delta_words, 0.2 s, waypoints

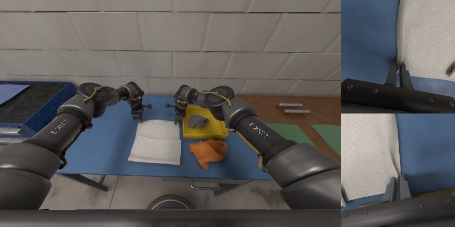R 38 659 514, -17 99 1, 5 0 100, 10. L -219 661 524, 0 100 0, -3 0 -100, 9. Base. Head 0 48. Camera 1516, 0 74 67, 100 0 0

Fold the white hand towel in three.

R down 4 away 1 close 5 L down 3 away 2 close 5 B500500500
